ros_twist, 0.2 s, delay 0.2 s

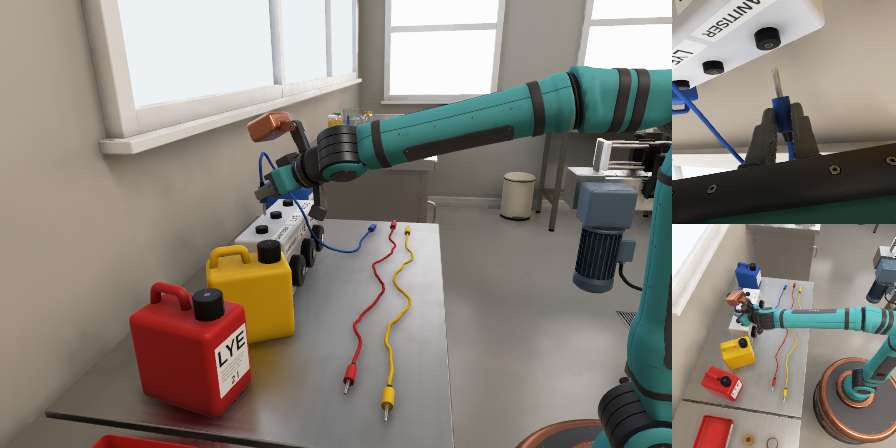R 804 183 244, 89 -5 -45, 5 100 -1, 16. Camera 180 866 497, 52 -79 -34, -84 -54 -2

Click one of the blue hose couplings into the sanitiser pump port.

twist: {linear: {x: 0.000, y: 0.000, z: 0.000}, angular: {x: 0.00, y: 0.00, z: 0.00}}
gripper: {position: 0.000}
